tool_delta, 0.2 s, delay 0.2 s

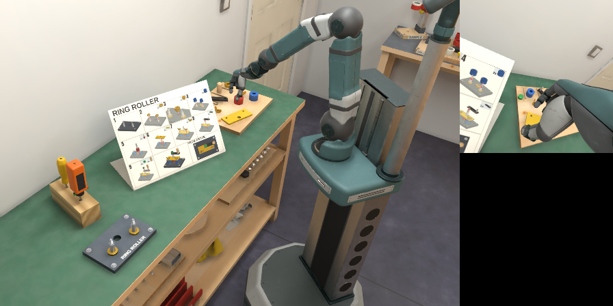R 78 918 1553, -24 96 -12, -41 1 91, 27, tips 15 18 124, 16 76 125, 6 44 75. Base. Camera 1133, 4 62 79, 100 -7 0

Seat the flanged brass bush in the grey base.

R427611514493500520499t500501500i500500500m500500500
